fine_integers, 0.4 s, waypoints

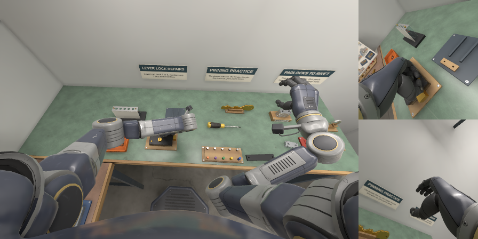R 480 -359 354, 77 -4 -64, 64 -3 77, 50, tips 15 14 124, 21 79 126, 4 79 125, -12 80 122, -28 82 109. L 447 84 33, 0 0 -100, -30 -95 0, 0, tips 17 -36 107, 19 -56 108, 6 -43 74, -10 -40 66, -21 -39 60. Base. Head 3 58. Camera 103 2 740, 53 3 -85, 5 -100 0
47969,-35911,35371,17405,16480,7680,5024,1451,1417,12446,2100,7935,12565,406,7948,12515,-1240,8009,12173,-2751,8182,10944,44730,8355,3294,31032,-4740,-41,0,1732,-3631,10681,1890,-5613,10820,591,-4311,7398,-974,-3986,6615,-2139,-3888,5950,0,0,0,545,10121

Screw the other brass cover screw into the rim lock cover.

47913,-35826,35424,17422,16500,7627,5029,1464,1385,12449,2096,7858,12568,404,7899,12540,-1243,7991,12170,-2743,8223,10869,44718,8335,3150,30557,-7313,65,0,1836,-3780,10476,1964,-5097,10651,591,-4323,7113,-973,-3987,6300,-2138,-3888,5751,-31,21,7,552,10118
